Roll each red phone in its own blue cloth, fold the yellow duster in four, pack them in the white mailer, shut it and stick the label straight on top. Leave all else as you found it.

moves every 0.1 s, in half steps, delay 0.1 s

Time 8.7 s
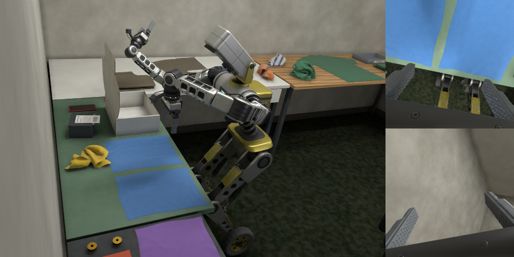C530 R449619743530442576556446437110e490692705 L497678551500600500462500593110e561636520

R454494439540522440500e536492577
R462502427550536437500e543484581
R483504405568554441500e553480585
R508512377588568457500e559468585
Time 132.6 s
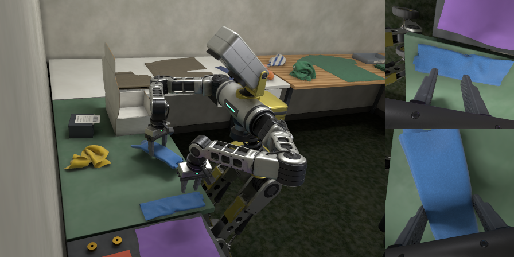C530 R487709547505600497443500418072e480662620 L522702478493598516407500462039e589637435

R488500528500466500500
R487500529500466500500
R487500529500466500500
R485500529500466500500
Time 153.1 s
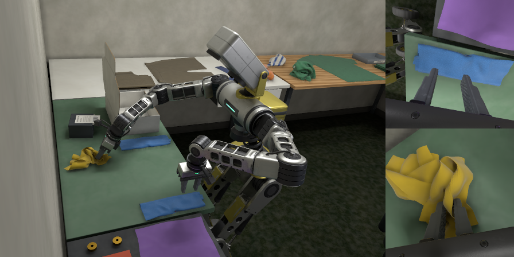C530 R421725547450587500500500600015e481671611 L522702478493598516407500462039e589637435

hold
R500500500500500500497
hold
R500502500500500500497
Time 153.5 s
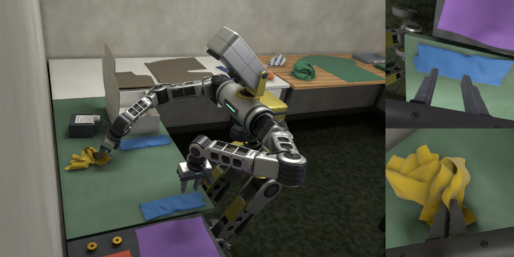C530 R421724546450587500500500600005e481671611 L522702478493598516407500462039e589637435

hold
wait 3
R499500502500500500504
hold
R498502499
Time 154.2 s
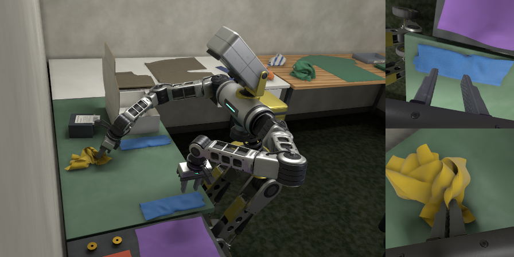C530 R421725546450587500500500600003e481671611 L522702478493598516407500462039e589637435

hold
hold
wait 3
R502496494
R507492487
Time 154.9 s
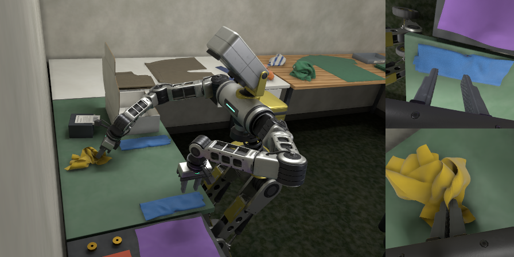C530 R421725547450586500500500600003e481671611 L522702478493598516407500462039e589637435

R512484477
R516476467
R520468461500498500500
R524462456500496500500
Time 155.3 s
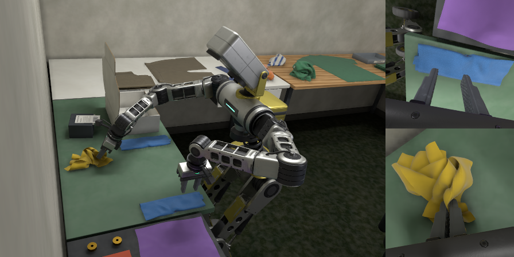C530 R424721542450587500500500600003e481670607 L522702478493598516407500462039e589637435

R528456457499492502500
R531450460498486506500
R535446466497480508500
R538442471499474510500
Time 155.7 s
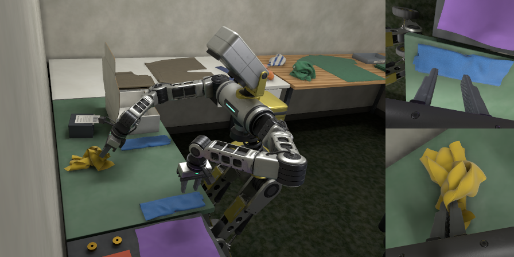C530 R429712533448585496494501600003e480666603 L522702478493598516407500462039e589637435

R539438474498470512500
R541438474496468511500
R543436475496468511500
R542436477496468511500
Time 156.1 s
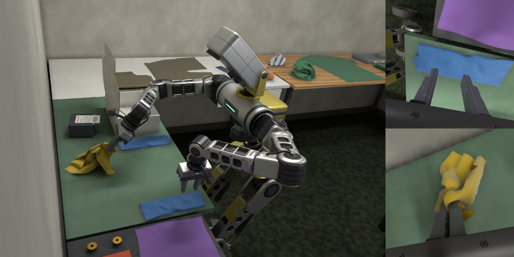C530 R438699526443581483472501596003e479662607 L522702478493598516407500462039e589637435

R542432483493468513500
R541430491492470512500
R541424498487472512500
R542422502485472514500
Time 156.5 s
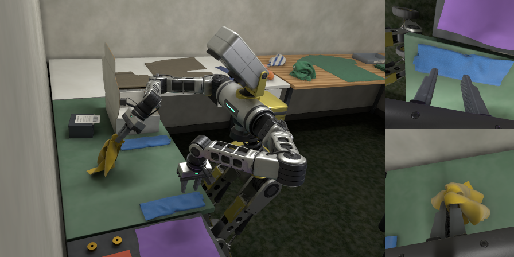C530 R448684523442574465450502587003e479657613 L522702478493598516407500462039e589637435

R542422507485472514500e503476546
R544420507485474514500e504474544 Le497496501
R544420507485474514500
R544422507485472514500
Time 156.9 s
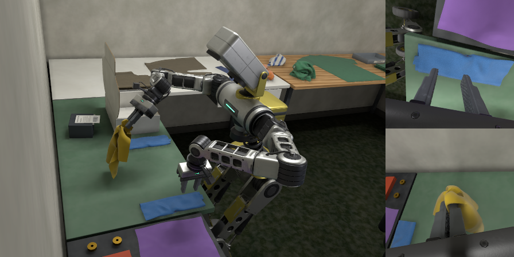C530 R457666524444563446433505574003e479652622 L522702478493598516407500462039e589637435

R544422507485472514500
R544420507484472515500
R546420508484472515500
R544422507485474514500
